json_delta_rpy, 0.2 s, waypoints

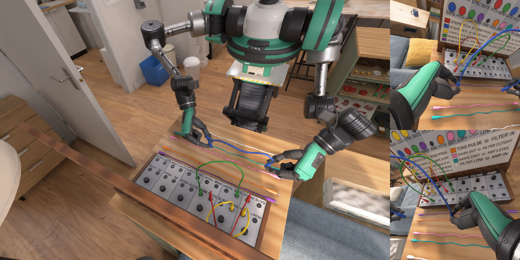R 536 -27 152, -5 76 -65, 93 -21 -31, 0, tips 13 37 124, 16 57 125, 7 45 63, -10 43 56, -22 42 51. L 543 182 158, -5 -77 -64, -93 -19 30, 0, tips 13 -36 124, 16 -57 126, 7 -44 67, -10 -42 59, -21 -41 53. Base. Camera 877 145 635, -57 -37 -73, -46 88 -8

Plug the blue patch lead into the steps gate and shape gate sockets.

{"right": {"position": {"x": 6.2, "y": 17.1, "z": 2.7}, "rotation": {"roll": 4.7, "pitch": 0.7, "yaw": -1.9}, "thumb": {"thumb_x": 2.0, "thumb_y": 11.9, "thumb_z": -4.1}, "index": {"index_x": 1.9, "index_y": -11.5, "index_z": -4.0}, "middle": {"middle_x": 0.0, "middle_y": 0.5, "middle_z": -0.6}, "ring": {"ring_x": -0.1, "ring_y": 0.2, "ring_z": -0.3}, "little": {"little_x": 0.3, "little_y": 0.0, "little_z": 0.0}}, "left": {"position": {"x": 6.3, "y": -11.5, "z": 2.5}, "rotation": {"roll": -4.5, "pitch": 0.8, "yaw": 2.0}, "thumb": {"thumb_x": 1.6, "thumb_y": -7.4, "thumb_z": -2.0}, "index": {"index_x": 0.5, "index_y": 6.9, "index_z": -2.2}, "middle": {"middle_x": 0.0, "middle_y": 0.0, "middle_z": -0.4}, "ring": {"ring_x": -0.3, "ring_y": 0.2, "ring_z": -0.7}, "little": {"little_x": -0.2, "little_y": 0.0, "little_z": -0.3}}, "base": {"forward": 0.0, "left": -0.2, "turn_left": 0.0}}
